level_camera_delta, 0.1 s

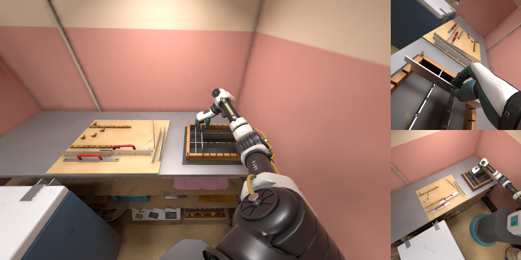R 46 521 630, -8 100 -3, -100 -8 0, 0, tips 15 38 124, 24 52 126, 7 52 126, -10 43 57, -22 41 52. Base. Head -45 38. Camera 630, 1 64 77, 100 -2 0

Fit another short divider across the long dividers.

R503507497502499502500t500507498i499497499m500497499r500500500l500500500 B500500500
